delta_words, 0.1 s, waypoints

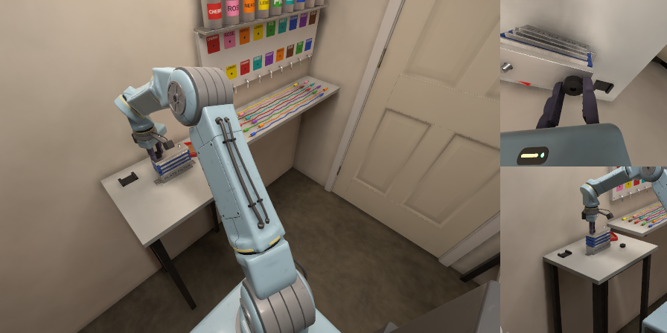R -326 515 585, -1 100 0, -27 0 -96, 28. Base. Camera 635, 0 69 72, 100 0 0

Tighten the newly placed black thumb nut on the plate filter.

R left 4 down 2 away 3 tipnear 1 cw 28 close 28 B500500500
